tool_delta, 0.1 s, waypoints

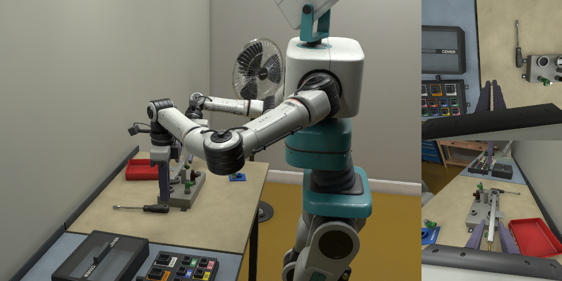R -101 746 1685, -17 60 -78, -98 1 22, 38. L -134 686 1289, 0 100 0, 10 0 99, 7. Base. Camera 1588, 0 37 93, 100 0 0

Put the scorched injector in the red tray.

R501500475500500500500 L500501500500500500493
